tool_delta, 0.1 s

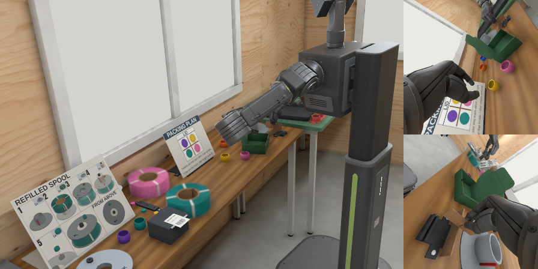R 331 802 2027, -24 97 1, -69 -16 -70, 0, tips 12 34 104, 19 43 106, 8 44 105, -9 36 47, -18 35 43. L 83 713 1647, -30 91 29, -8 28 -96, 7, tips 13 -25 104, 13 -53 105, 5 -37 63, -8 -34 56, -18 -33 50. Base. Camera 871, -3 38 92, 100 7 0

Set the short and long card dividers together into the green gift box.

R502498511500500500500t504520491i498489495m496489493r500500500l501499501 L500500500500500500500t500500500i500500500m500500500r500500500l500500500 B500500500
